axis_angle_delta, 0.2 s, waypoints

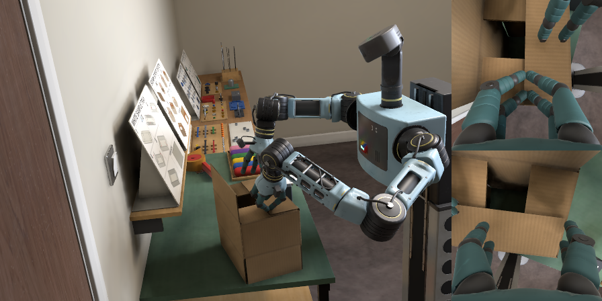R 483 -52 1056, 24 6 -97, 24 -97 0, 112, tips 18 -66 131, 19 67 131, -19 66 131, -19 -65 131. L 499 97 1040, 6 -49 -87, -99 -12 0, 0, tips 19 5 130, 19 -8 131, -19 -6 130, -19 7 130. Base. Camera 824 1418 1756, -15 -92 -37, -97 21 -11

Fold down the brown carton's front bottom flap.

right position: -0.3 0.0 -2.3; rotation: -0.18 0.91 0.36 0.8; gripper: 11.2; thumb: 0.0 0.1 0.0; index: 0.0 0.0 0.0; middle: 0.0 0.0 0.0; ring: 0.0 0.0 0.0
left position: 1.0 0.0 2.7; rotation: -0.75 0.03 -0.66 0.2; gripper: 0.0; thumb: 0.0 -0.1 -0.1; index: 0.0 0.3 -0.1; middle: 0.0 0.4 -0.2; ring: 0.0 -0.2 0.0
base: 0.0 0.0 0.0
